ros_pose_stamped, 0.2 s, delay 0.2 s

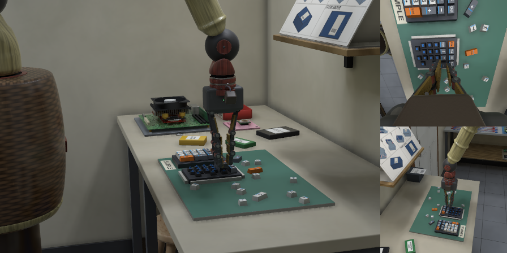R 580 -113 65, 0 0 -100, 100 -5 0, 15. Base. Camera 131 -1502 483, 25 94 -23, 96 -26 -3
pose: {position: {x: 0.5799, y: -0.1126, z: 0.0647}, orientation: {x: -0.725, y: -0.689, z: 0.001, w: 0.000}}
gripper: {position: 0.0149}
base: {forward: 0.0000, left: 0.0000, turn_left: 0.000}

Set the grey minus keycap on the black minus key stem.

pose: {position: {x: 0.5806, y: -0.1129, z: 0.0557}, orientation: {x: -0.725, y: -0.689, z: 0.001, w: 0.000}}
gripper: {position: 0.0130}
